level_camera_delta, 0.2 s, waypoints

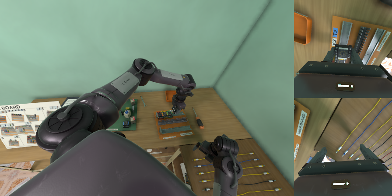R 331 653 126, 0 100 0, 73 0 -68, 110. L 223 635 444, -1 100 0, 24 0 -97, 51. Base. Head 43 48. Camera 712, 0 75 67, 100 0 0

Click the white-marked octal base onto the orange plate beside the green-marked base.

R500500500 L509529500500510499490 B500500500
